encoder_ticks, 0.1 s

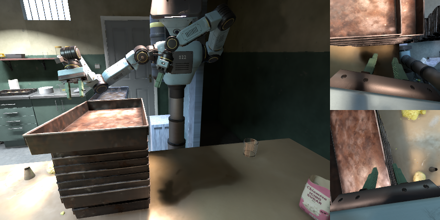R joints -14 54 53 110 72 -98 -2, 335 -575 1299, 56 8 -83, -6 -99 -13, 42. L joints 126 -10 -110 101 -63 41 -11, 287 -193 1315, 5 -37 -93, -92 33 -18, 42. Torso joints 561. Camera 1168 -367 1475, -92 22 -31, 24 97 -1
1884,2662,2655,3297,2872,937,2021,42,3481,1931,798,3195,1330,2511,1920,42,561

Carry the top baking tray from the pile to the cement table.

1883,2656,2647,3295,2865,946,2016,42,3481,1932,798,3194,1330,2511,1919,42,561
